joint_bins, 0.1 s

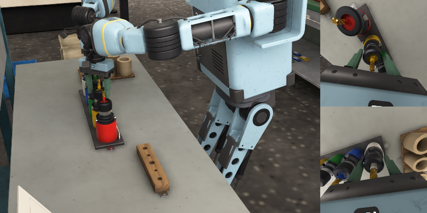R joints 98 45 -103 93 -93 75 -127, 491 -269 140, 1 0 -100, -9 -100 0, 60. L joints 94 8 -97 73 -94 81 -66, 494 -1 146, 0 0 -100, 73 -68 0, 61. Torso joints 506. Base. Camera 650 1184 727, -27 -84 -48, -95 31 0

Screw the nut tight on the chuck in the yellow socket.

128 129 129 129 128 128 85 140 127 128 129 128 127 129 171 140 128 128 128 128
